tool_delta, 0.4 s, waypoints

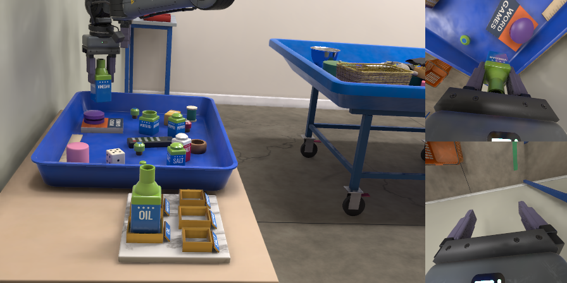R -307 274 1823, 0 100 0, 10 0 -100, 94. L -301 314 1373, -1 100 0, -84 0 -55, 47. Base. Camera 441, 3 33 94, 100 -8 0

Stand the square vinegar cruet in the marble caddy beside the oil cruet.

R500500501 L583519460500500508490 B500500500
